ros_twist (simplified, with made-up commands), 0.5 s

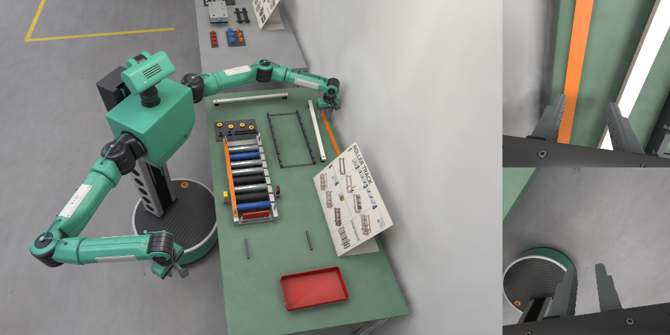R 489 -478 192, 0 0 -100, -2 -100 0, 22. L 635 696 56, 0 -1 -100, -79 -62 0, 49. Base. Camera 908 -718 1350, -28 54 -80, 87 49 3

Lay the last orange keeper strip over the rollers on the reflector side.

right_twist: {linear: {x: 0.001, y: -0.002, z: -0.001}, angular: {x: 0.00, y: 0.00, z: 0.00}}
right_gripper: {position: 0.022}
left_twist: {linear: {x: 0.117, y: -0.120, z: -0.045}, angular: {x: 0.02, y: 0.00, z: 0.02}}
left_gripper: {position: 0.049}
cmd_vel: {linear: {x: 0.000, y: 0.000}, angular: {z: 0.000}}
